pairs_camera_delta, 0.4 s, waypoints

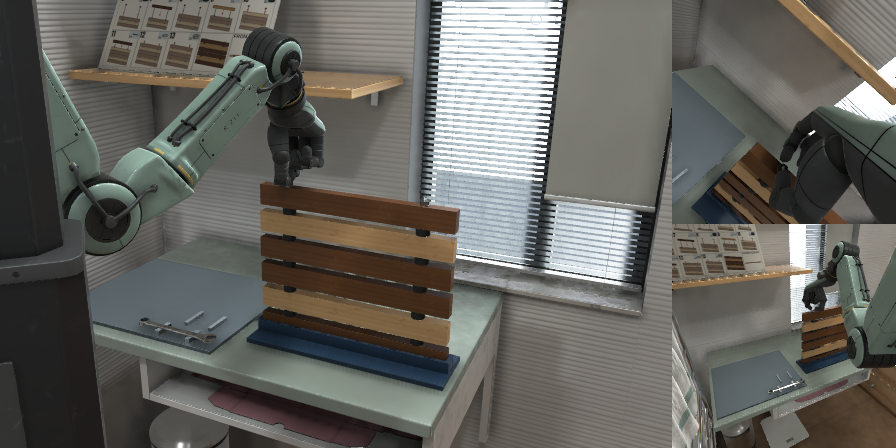R -80 -70 1161, -1 95 31, 29 -30 91, 6, tips 22 37 129, 26 71 132, 8 53 85, -13 50 76. Base. Camera 1342, 1 -95 -31

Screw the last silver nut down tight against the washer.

position x=+0 y=+0 z=+0 rotation rx=+0.1 ry=+0.3 rz=-0.1 grip=-6 thumb thumb_x=-9 thumb_y=+7 thumb_z=+0 index index_x=+7 index_y=-8 index_z=-1 middle middle_x=+0 middle_y=+0 middle_z=-1 ring ring_x=+0 ring_y=+0 ring_z=-1 | base forward=+0 left=+0 turn_left=-0.1
